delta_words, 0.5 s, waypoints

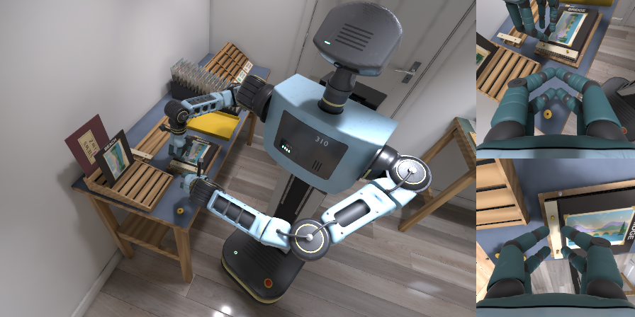R -160 763 699, 1 100 -1, 43 0 90, 16, tips 19 -16 131, 19 16 131, -19 16 131, -19 -16 131. L -94 728 547, -26 66 71, 96 23 14, 0, tips 19 6 130, 19 -7 130, -19 -6 130, -19 7 130. Base. Camera 1667, 8 73 67, 99 -11 0

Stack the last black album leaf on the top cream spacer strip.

R left 126 up 150 away 43 tipaway 1 cw 36 tipright 1 open 1i500501500m500500500r500500500 L left 1t500499500i500504498m500504499r500496499 B500500500
